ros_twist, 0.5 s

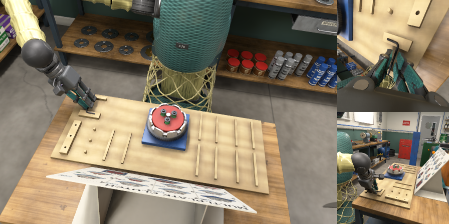R 633 -269 38, -6 53 -85, 6 -84 -53, 15. Camera 1171 104 752, -62 -8 -78, -23 97 8

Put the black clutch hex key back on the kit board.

twist: {linear: {x: 0.001, y: -0.007, z: 0.014}, angular: {x: 0.00, y: 0.00, z: -0.01}}
gripper: {position: 0.013}
